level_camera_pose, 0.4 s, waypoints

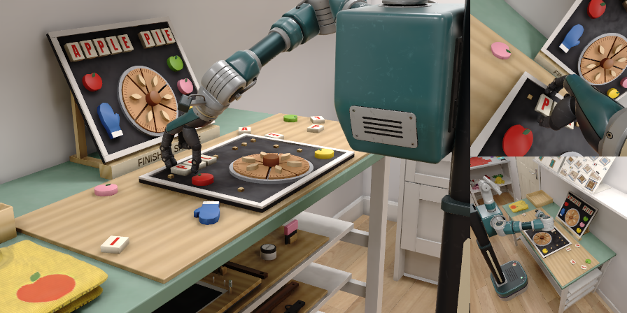R -126 440 1326, -2 100 2, -80 -3 59, 52, tips 15 13 124, 24 80 126, 6 80 125, -10 40 66, -22 39 60. Base. Camera 480, -1 30 95, 100 2 0
R469610581498600502420497559052t500500500i500500500m500500500r500500500l500500500 B500500500

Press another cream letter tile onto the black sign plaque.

R469612581498600502420497559049t500502500i500498500m500498500
